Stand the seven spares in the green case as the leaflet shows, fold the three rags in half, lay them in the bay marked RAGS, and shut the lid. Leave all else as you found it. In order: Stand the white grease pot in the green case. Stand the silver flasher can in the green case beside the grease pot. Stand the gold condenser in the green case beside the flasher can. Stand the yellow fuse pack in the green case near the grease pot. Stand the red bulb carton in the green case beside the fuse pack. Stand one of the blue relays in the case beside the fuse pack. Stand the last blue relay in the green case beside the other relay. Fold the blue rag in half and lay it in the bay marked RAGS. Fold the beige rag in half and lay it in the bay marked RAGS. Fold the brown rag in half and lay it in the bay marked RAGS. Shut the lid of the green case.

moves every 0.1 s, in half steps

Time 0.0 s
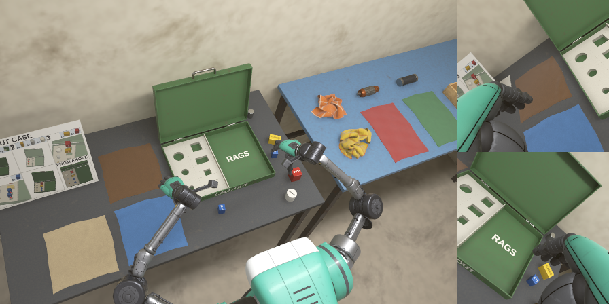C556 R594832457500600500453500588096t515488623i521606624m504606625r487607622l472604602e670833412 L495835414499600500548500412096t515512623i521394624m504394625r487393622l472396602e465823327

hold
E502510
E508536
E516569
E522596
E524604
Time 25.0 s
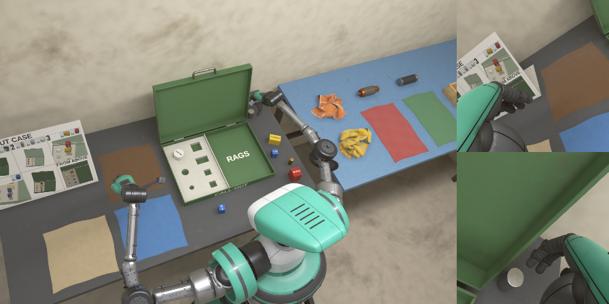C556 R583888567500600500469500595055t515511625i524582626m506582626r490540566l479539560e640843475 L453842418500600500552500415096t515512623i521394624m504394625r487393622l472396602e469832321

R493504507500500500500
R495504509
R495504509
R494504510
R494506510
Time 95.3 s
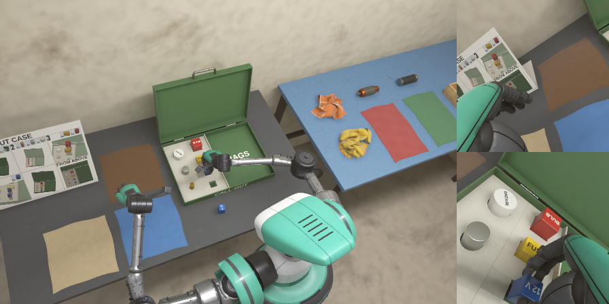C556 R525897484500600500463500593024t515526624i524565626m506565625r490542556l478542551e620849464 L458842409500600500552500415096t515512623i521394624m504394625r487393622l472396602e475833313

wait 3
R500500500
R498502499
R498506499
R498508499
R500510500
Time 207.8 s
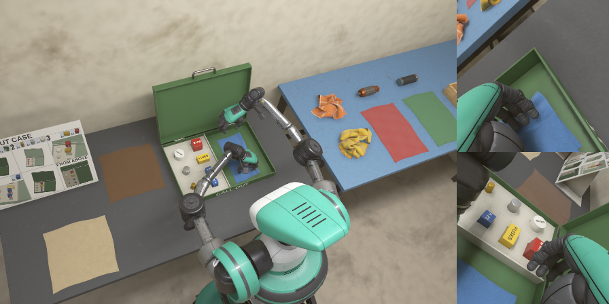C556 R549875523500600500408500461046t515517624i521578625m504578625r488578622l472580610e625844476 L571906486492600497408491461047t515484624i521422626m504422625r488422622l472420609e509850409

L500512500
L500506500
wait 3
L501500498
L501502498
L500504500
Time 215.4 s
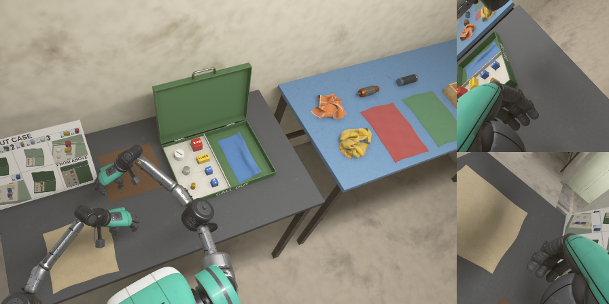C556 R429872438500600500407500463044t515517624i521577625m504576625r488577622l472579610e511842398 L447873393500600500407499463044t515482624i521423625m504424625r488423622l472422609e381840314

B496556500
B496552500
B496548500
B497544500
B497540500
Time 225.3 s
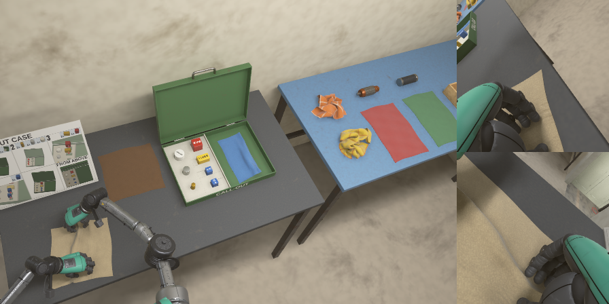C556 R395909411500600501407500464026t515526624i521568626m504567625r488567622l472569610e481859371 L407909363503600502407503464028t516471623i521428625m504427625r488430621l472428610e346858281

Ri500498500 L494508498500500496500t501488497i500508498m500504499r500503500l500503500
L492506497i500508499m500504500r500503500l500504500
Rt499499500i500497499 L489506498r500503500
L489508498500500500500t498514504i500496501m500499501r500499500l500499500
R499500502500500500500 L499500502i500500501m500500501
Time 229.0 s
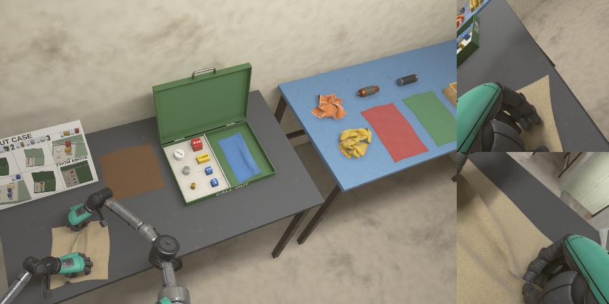C556 R397909412494600499407494464001t516544621i521558624m504562624r488558622l473559610e485861371 L406909362505600502407505464027t515474624i521433625m504432625r488432621l472430610e345858280

R510510504t500504498i500495499
Rr500499500l500499500
Rt500505498m501495499r500499500
R505512503r500499500l500499500
Ri499495498
Rr500499500
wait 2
L497506501499500502500t500508501i500499500r500499500
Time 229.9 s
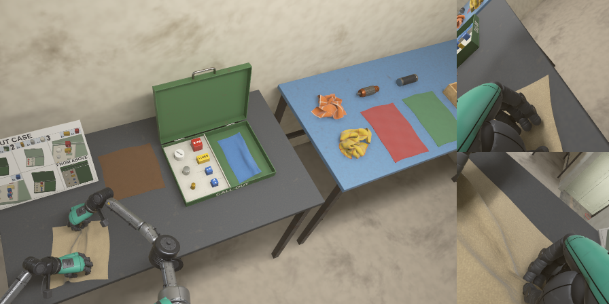C556 R398909412494600499407494464000t516544621i520558624m504560624r488555622l473558610e485861371 L406909362505600502407505464027t515474624i521432625m504432625r488432621l472430610e345858280

L500504500493500515500
L503502502487500528500
L505502503485500535500
L505502503486500534500t500499500
L502506501491500522500t500495499
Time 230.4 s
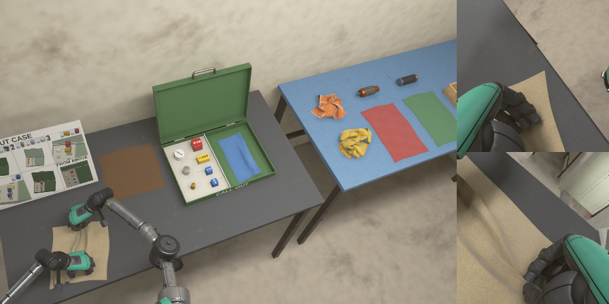C556 R398909412494600499407494464000t516544621i520558624m504560624r488555622l473558610e485861371 L407908363482598493408480465034t515480625i521431625m504432625r488431621l472430610e349853288

Lt500494499
L496506500
hold
L497506501t500499500
hold
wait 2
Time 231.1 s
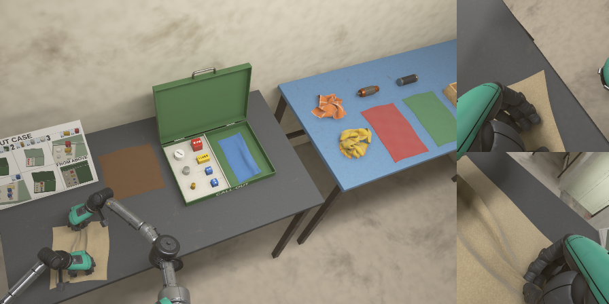C556 R398909412494600499407494464000t516544621i520558624m504560624r488555622l473558610e485861371 L407908363480598492409479465029t515475624i521431625m504432625r488431621l472430610e350852290

L502506501i500501501
L508506503
L512506503
L515506502
L517506503i500495501m500499500
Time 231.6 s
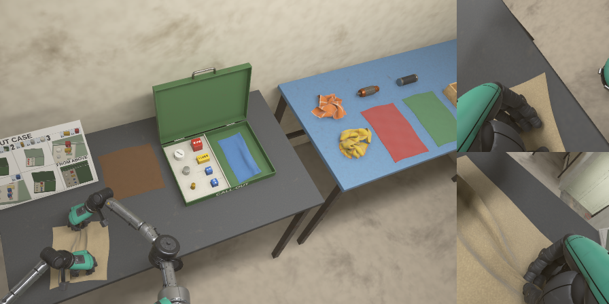C556 R398909412494600499407494464000t516544621i520558624m504560624r488555622l473558610e485861371 L409908363480598492409478465025t515475624i521437625m504433625r488431621l472430610e351852291

L518506505
L518506505i501491501
L519506503500500500500i501490501m500497501
L521506504i501488502m500496502
L521508504i501488502
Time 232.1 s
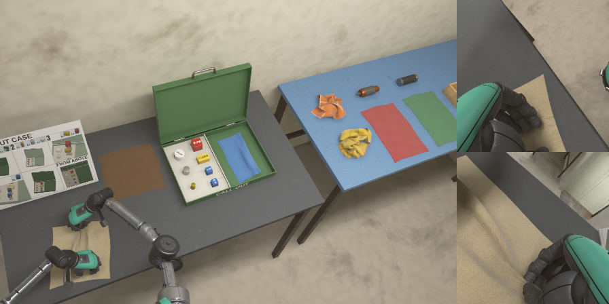C556 R398909412494600499407494464000t516544621i520558624m504560624r488555622l473558610e485861371 L412909364479598492409478464025t515475624i521437624m504434624r488431621l472430610e352852293

L521508504i501487502m500495502
L521508504i501486502m500494502
L518508502i500485503m500493502
Li500485503m499492503
Li500484503m499492503
Li501483503m500491503
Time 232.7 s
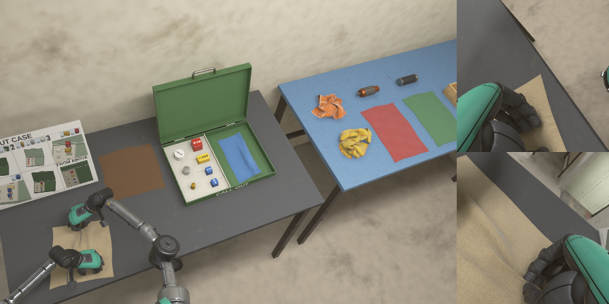C556 R398909412494600499407494464000t516544621i520558624m504560624r488555622l473558610e485861371 L415908364479598493409478464025t515475624i521436624m504434625r488431621l472430610e354852294

L501500503500500500500i501483503
L503496502i501482503
L509492501i501483502m500493502
L504492500498504496500t500502500i501485500m500493500r500498500l501497500
L493494500501508491500t500501500i501491500m500501499r499500500l501499500
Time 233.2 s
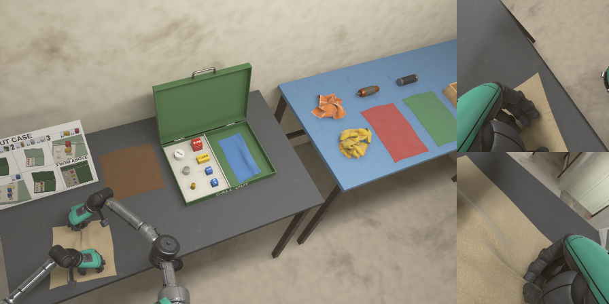C556 R398909412494600499407494464000t516544620i520558624m504560624r488555622l473558610e485861371 L415907364480598493409479465039t515475624i522419627m504424627r488430621l472429610e354852294

L479496499504510486500t500505500i500500499m500501498r500495500l500495500
L476496497505512484500t500507500i499506499m500499499r500493500l500493500
L476496497503512483500i499506499m500498499
L478498498502512485500t500503500i499505499r500498500l500498499
L478498498504512486500t500504500i500500499m500497500r500497500l500497500
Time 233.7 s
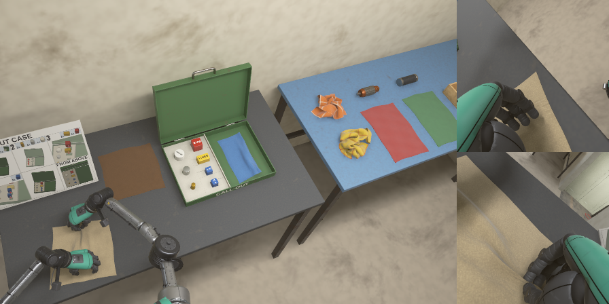C556 R398909412494600499407494464000t516544620i520558624m504560624r488555622l473558610e485861371 L410906364492600497404492474044t515482624i521423626m504424625r487423621l473422609e350855289

L475498498504512486500t500501500i500501500m500499500r500499500l500499500
L478500498504510486500t500504500i500497500m500497500r500496500l500496500
L484506499502506489500
L490512501502504494500m500498500
L497516501
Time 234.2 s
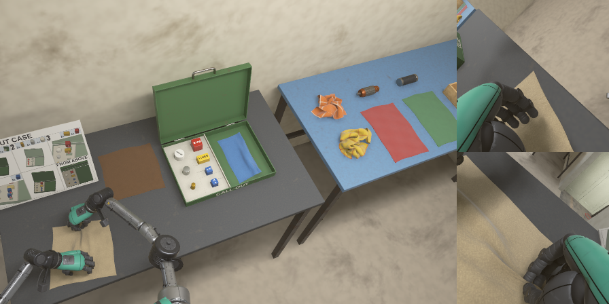C556 R398909412494600499407494464000t516544620i520558624m504560624r488555622l473558610e485861371 L406906363502600500402502481051t515487624i521420625m504420625r487419621l472417609e349859285

L500514500
hold
hold
hold
L502502501
L502504501
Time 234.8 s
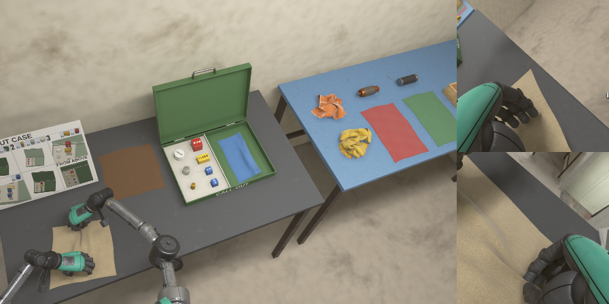C556 R398909412494600499407494464000t516544620i520558624m504560624r488555622l473558610e485861371 L406908363503600500402503482052t515487624i521420625m504420625r487419621l472417609e349859285

L502506501
L499508502
L499508502
L500510500
hold
L500508500
Lt501499500
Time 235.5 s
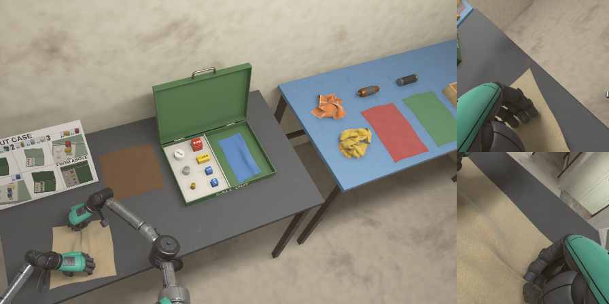C556 R398909412494600499407494464000t516544620i520558624m504560624r488555622l473558610e485861371 L406909363502600501402502482052t515487624i521420625m504420625r487419621l472417609e349860285

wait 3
L501508503499500502500
L502508501498500503500
Lt501499501
L500510500
hold
Li500499500m500499500
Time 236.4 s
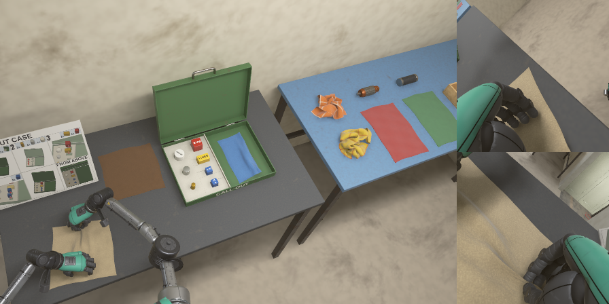C556 R398909412494600499407494464000t516544620i520558624m504560624r488555622l473558610e485861371 L406909363500600500402500482052t515487625i521420625m504420625r487419621l472417609e349859286

hold
Li500499501
Lm500499501
Lt501498500
Lt501499499i501500500r500502500l500502500
L500510500t501493499i500504499m500502499r500507500l500507500
L502508501t501486498i500507499m500504499
L503508502t501481497i500510498m500505499
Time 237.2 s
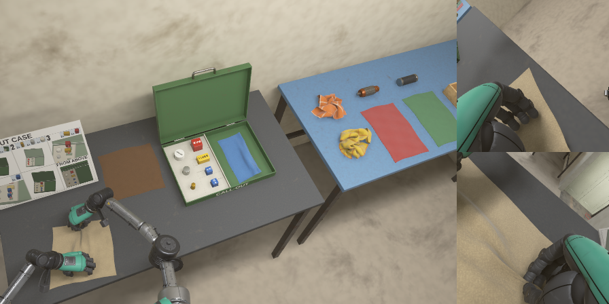C556 R398909412494600499407494464000t516544620i520558624m504560624r488555622l473558610e485861371 L406909363500600500402500482049t515486624i521422625m504422625r487425622l472423609e349859286

L504508500t501481498i500510499r500502500l500502500
L502508501t501487498i500510499m500505500r500504500l500504500
L500508500t501493499i500510499m500505500r500506500l500505500
L500510500t500498500i500509499m500505500r500506500l500506500
L500510500t500502501i500507500r500505500l500505500
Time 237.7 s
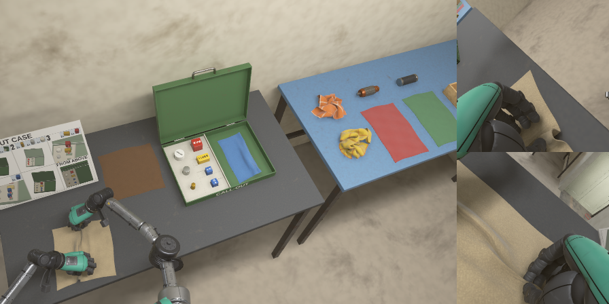C556 R398909412494600499407494464000t516544620i520558624m504560624r488555622l473558610e485861371 L408909364501600500402501482021t516465622i521429625m504429624r487432622l472429609e350860286

Lt499504501r500504500l500504500
L499510502t499504501r500503500l500503500
Lt499504501i500504500m500501501r500502500
L500512500t500504501i500503500
Lr500501500l500501500
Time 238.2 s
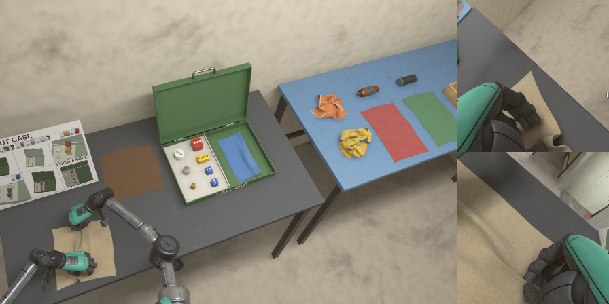C556 R398909412494600499407494464000t516544620i520558624m504560624r488555622l473558610e485861371 L408909364501600500402501482024t515471623i521432625m504432625r487436622l472434609e350860287

Lr500501500l500502500
Lt500502501r500501500
Lt500503501r500501500
Lt500501500i500502500
L497510501t500496499i500505499m500502499
L500508500500500500500t501494499i500506499
L500508500t501488497i500509498m500504499
L500508500499500497500t501489497i500509498r500501500l501501500
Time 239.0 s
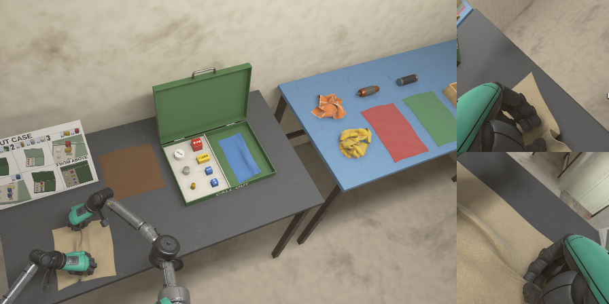C556 R398909412494600499407494464000t516544620i520558624m504560624r488555622l473558610e485861371 L409909364502600501402502482012t516463622i521435625m504435624r487438621l472436609e350860286

L502508501t501491498i500509498m500503500r500502500
Lt500495499i500508498m500503500r500502500l500502500
L502508501500500500500i500507499m500503500r500502500l500502500
Lt500497499i500507499m500503500r500503500l500503500
L502508501r500503500l500503500
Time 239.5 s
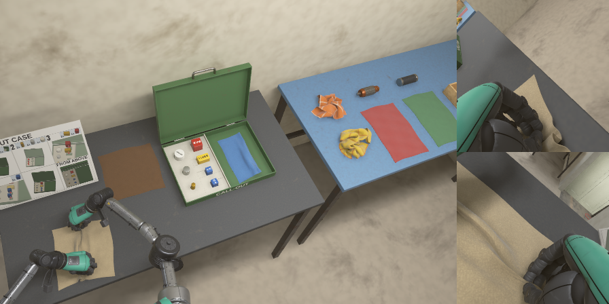C556 R398909412494600499407494464000t516544620i520558624m504560624r488555622l473558610e485861371 L410909364504600501402504482000t516455620i521443624m504440624r487441622l472439609e350861286

L502508501t500497500i499505499m500502500r500503500l500503500
L502508501i499505499m500502500
L502508501t500497499m500502500r500502500l500502500
Lt501495499i500505499m500502500r500502500l500502500
Lt501495498m500502500r500502500l500502500
Li500505499m500502500r500502500l500502500
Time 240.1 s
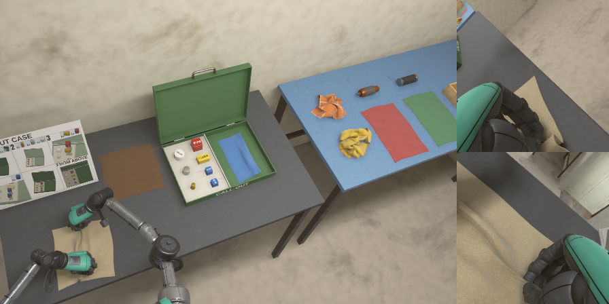C556 R398909412494600499407494464000t516544620i520558624m504560624r488555622l473558610e485861371 L411909364504600501402504482000t516455621i521446624m504444624r487446622l472444609e351861287

Lt501494498m500502500r500502500l500502500
Li500505498
Lt501493498i500506498m500501500r500501500l500501500
R501502503500500500500 L499500502500500500500t499504503i500501501m500502501r500505500l500505500
Ll500505500
Lt500502502i500502501m500503501r500505500l501505500
Ri500494499l500499500 Lt500498501i500504500m500504501
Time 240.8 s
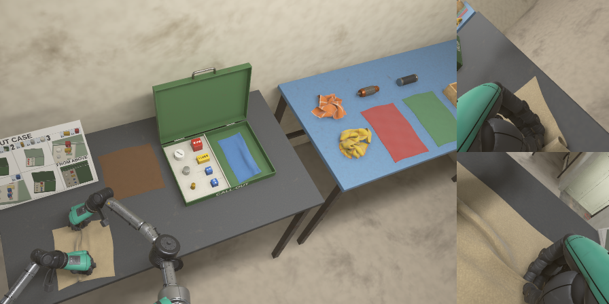C556 R398909412494600499407493464000t516544621i520558624m504558624r488555622l473558610e486861371 L411909364504600501402504482000t515458624i521447625m504448625r487452622l472451610e351861287

Lt500497501i500504500m500504501
R500502500t501505498m500497499 L500502500t500505500i500494500m500494500r500490500l500491500
Rt501506498i500493498m500497500r500499500 L500498500t500506499m500493499r500490500l500490500
Rl500499500 L500496500499500502500t500504499i500496500m500495499r500494500l500494500
Rt501507498r500499500 L497494501500500504500t500505500i500497500m500497500r500496500l500495500
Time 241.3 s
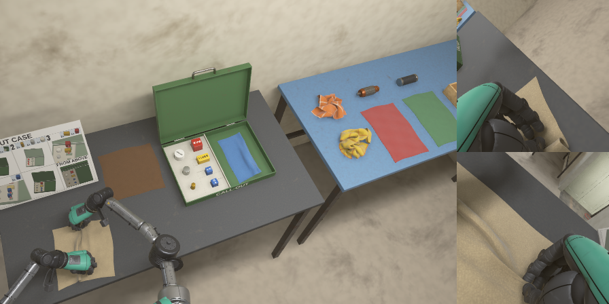C556 R397909412494600499407494464000t516544621i521557625m504556624r488555622l472557610e485861372 L411908364503600501402503482005t515463624i521443626m504443625r487444622l473443609e351861287

Ri500493498m500497499r500499500l500499500 L497498501499500509500t500505500i500497499m500496500r500495500l500494500
Rt501508498r500499500l500499500 L497500501498500511500i500496499r500494500
Rr500499500 L498500499498500511500t500503500i500496500m500496500l500496500
Rt500508497i500492497m500497499r500498500l500499500 L497498498498500511500t500505500i500495500m500495500r500495500l500495500
Rt500509497m500496499l500498500 L498500499497500508500
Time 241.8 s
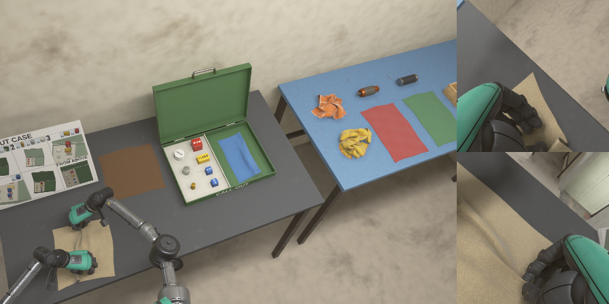C556 R398909412494600499407494464000t516544622i521557625m504556624r488553622l472555610e485861372 L410908364494600499402494482018t515470624i521437625m504436625r487436622l472434610e351858289

Li500498500
Ri499491497 L500500500
Rt500509496r500499500
hold
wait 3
L500502500
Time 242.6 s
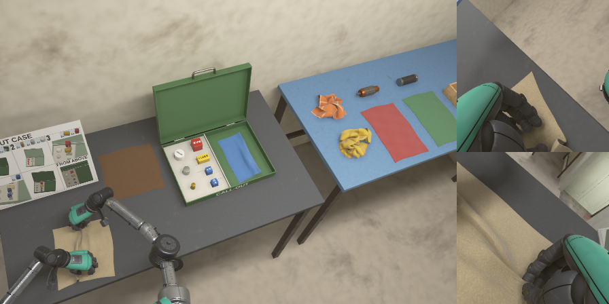C556 R398909412494600499407494464000t516544622i521557625m504555625r488551622l472553610e485861372 L410908364493600498402493482021t515471624i521436625m504435625r487435622l472433610e351858289

L500504500
L500506500
L500506500i500499500r500501500l500501500
Lt501496500i499501500m500501500r500505500l500505500
L497506501t501492498i499503499
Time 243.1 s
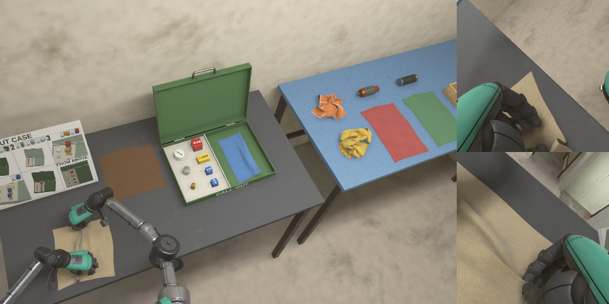C556 R398909412494600499407494464000t516544622i521557625m504555625r488551622l472553610e485861372 L410909364494600499402494482020t515471624i521436625m504436625r487436622l472434610e351858289

Lt501490497i500504499m500502499
Lt500495499m500502500r500502500l500502500
Lt500499500i500502500m500501500
Lt500502501
Lt500503501i500501500r500501500l500501500
Lt500504501
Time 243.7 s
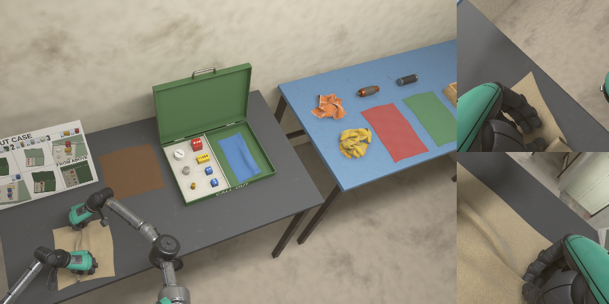C556 R398909412493600499407493464000t516544622i521557625m504555625r488551622l472553610e485861371 L410909364494600499402494482012t516465623i521437625m504437625r487441622l472439610e351858289

L500504500t500504501r500501500
L504506500i500500501
L511506502t500502501
L512506503m500499501
L515506502m500499501r500501500l500501500
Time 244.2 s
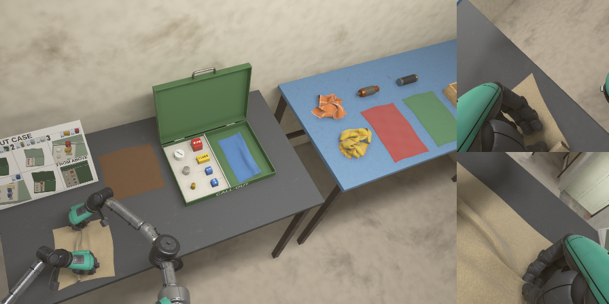C556 R398909412494600499407494464000t516544622i521557625m504555625r488551622l472553610e485861372 L411909364494600499402493482013t515468624i521443624m504439624r487442622l472439610e352858290

Rm500497499 L517504503i500496501m500499501
L517504503t500503500i500492501m500496501r500493500l501493500
L517506503i500490502m500495502l501494500
R500500500 L496500500i500489502m499494502l500494500
Li500489503m499493502
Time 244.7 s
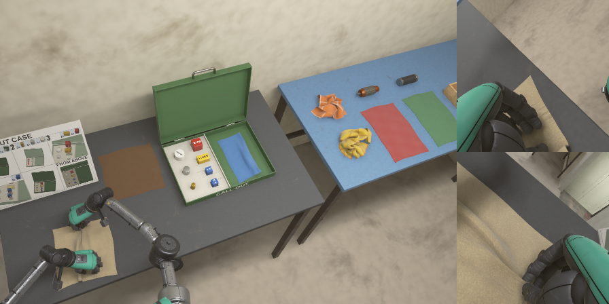C556 R398909412494600499407494464000t516544622i521557625m504554625r488551622l472553610e485861372 L413909365494600499402493482021t515471624i521436625m504435625r487435622l473433610e353859291

Li500490502
hold
hold
Lt500503500i501492501m500495501r500497500l500497500
Li501491501
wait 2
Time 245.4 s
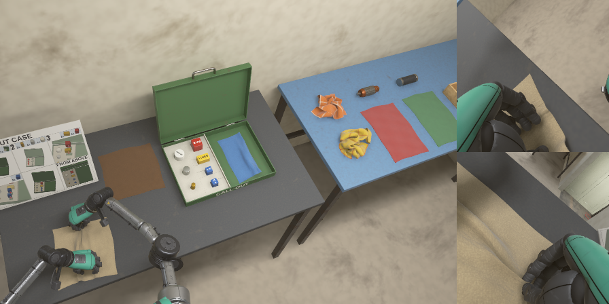C556 R398909412494600499407494464000t516544622i521557625m504554625r488551622l472553610e485861372 L413909365494600499402494482028t515474624i521431625m504431626r487432622l472430610e353858291

L503506499
Lm500497500
L504506500
L509504501i500494501m500498500
L513504501i500495501m500498500r500501500l500501500
L518506502t500495499i500501500m500501500r500504500l500504500
L517506503t501491498i500504499m500503499
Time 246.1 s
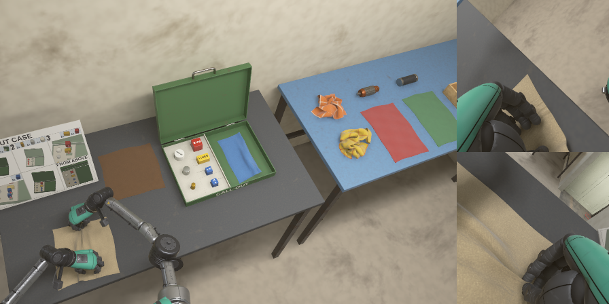C556 R398909412494600499407494464000t516544622i521557625m504554625r488551622l472553610e485861372 L414909365494600499402494482028t515474624i521432625m504429625r487433622l472430610e354859291

L515504502t501488497i500504499m500504499
L515504502t500504501i500495501m500500501r500496500l500497500
L515504502i500493502m500498502r500496500
L515504502i500491503
L516506501i500491503m500496502
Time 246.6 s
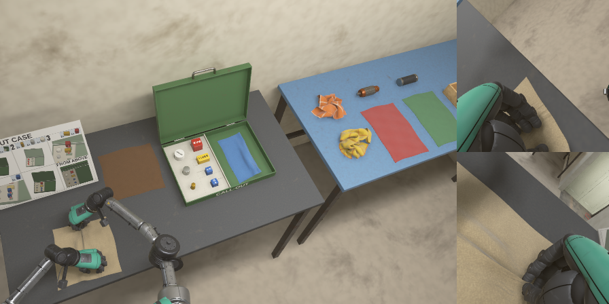C556 R397909412494600499407494464000t516544622i521557625m504554625r488551622l472553610e485861372 L418909366494600499402493482022t515473624i521437624m504435624r487432622l472430610e355859293

L516506501i500490502m500495502
L516506501t500501500i501489502
L515506502i501488502m500494502
Li501487502
Lm500494502
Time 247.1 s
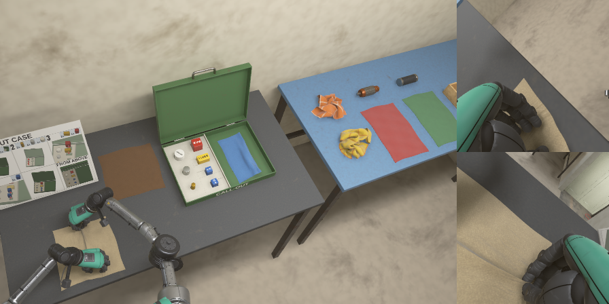C556 R397909412494600499407494464000t516544622i521557625m504554625r488551622l472553610e485861372 L420909366494600499402493482025t515474624i521435625m504434625r487432622l472430610e356859294

Li501487502m500494502
Lm500494502
L502496501t500501500i501487502m500493502r500499500l501499500
L503490499i500487502
L504488498500498500500t500503500i500488501m500493501r500497500l500497500
L498490499501494498500i500501499m500500499
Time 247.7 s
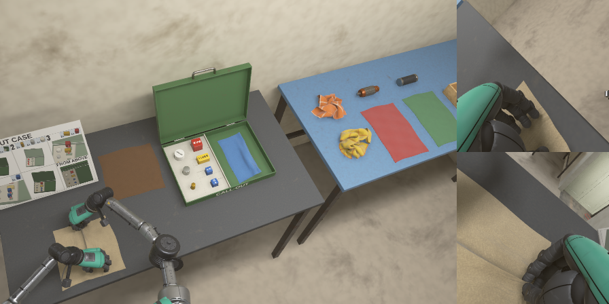C556 R398909412494600499407494464000t516544622i521557625m504554625r488551622l472553610e485861372 L421907366494600499402493481037t515475624i521421627m504426627r487430622l473429610e356859294

L491494499500490496500t500505500i500504499m500500498r500495500l500495500
L491498499500488496500i500505499
L491500499500486496500t500506500i500500499m500497499r500495500l500495500
L491500499502486497500i500499500m500497500
L491498499502488497500t500505500i500496500m500496500r500496500l500495499
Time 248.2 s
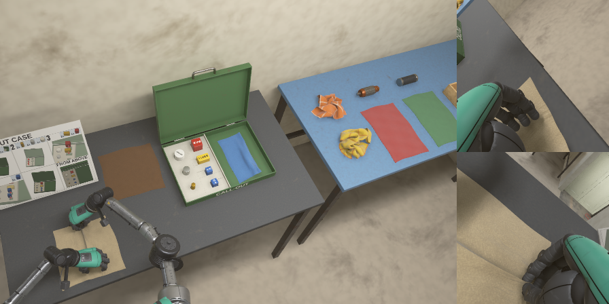C556 R398909412494600499407494464000t516544622i521557625m504554625r488551622l472553610e485861372 L419907366497600499404497471043t515482624i521424625m504424625r487424622l472422610e353859291

L491498499500488496500t500504500m500496500r500496500
L493500500500490496500i500497500l500497500
L496502500502492497500t500502500m500498500l500498500
L497504501501496498500
L500506500
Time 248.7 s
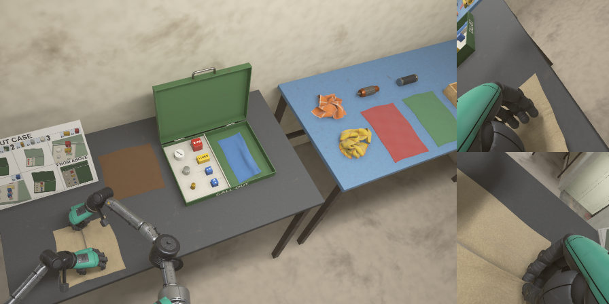C556 R398909412494600499407494464000t516544622i521557625m504554625r488551622l472553610e485861372 L418907366500600500407500464051t515486624i521420625m504420625r487420622l472417609e351860288

L500506500
L500504500
hold
hold
hold
L500504500
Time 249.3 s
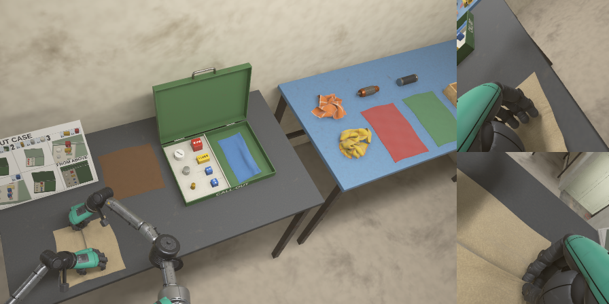C556 R398909412494600499407494464000t516544622i521557625m504554625r488551622l472553610e485861372 L418908366500600500407500464052t515487624i521420625m504420625r487420622l472417609e352861288

L500506500
L500508500
L501508498
L501510498
L498512499
